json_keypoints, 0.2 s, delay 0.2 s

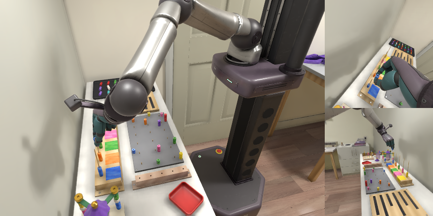R 672 229 187, 34 3 -94, 10 -100 0, 1, tips 15 36 124, 16 58 126, 6 44 65, -10 41 57, -22 41 52. Base. Camera 614 699 611, -23 -78 -59, -96 29 -1
{"arm": {"points": [631.2, 225.4, 300.2, 671.1, 239.2, 187.5, 673.1, 218.8, 187.5], "thumb": [15.0, 35.8, 124.3], "index": [15.7, 58.4, 126.0], "middle": [6.4, 44.2, 65.0], "ring": [-10.2, 41.5, 57.5], "little": [-21.6, 41.2, 51.9]}, "base": [0.0, 0.0, 0.000]}

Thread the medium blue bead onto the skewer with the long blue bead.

{"arm": {"points": [642.1, 228.0, 295.0, 682.1, 241.7, 182.2, 684.0, 221.8, 182.3], "thumb": [15.9, 44.0, 121.8], "index": [16.8, 49.4, 122.7], "middle": [6.4, 44.1, 64.7], "ring": [-10.4, 41.7, 57.4], "little": [-21.0, 40.4, 52.4]}, "base": [-0.1, 0.0, 0.000]}
